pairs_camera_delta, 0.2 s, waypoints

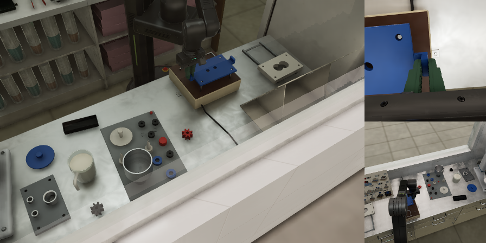R 31 -196 1346, -3 61 79, -86 39 -34, 9. Base. Camera 1099, 3 -60 -80

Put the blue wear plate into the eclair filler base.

position x=+0 y=+2 z=+4 rotation rx=+0.2 ry=+0.3 rz=-0.2 grip=-9
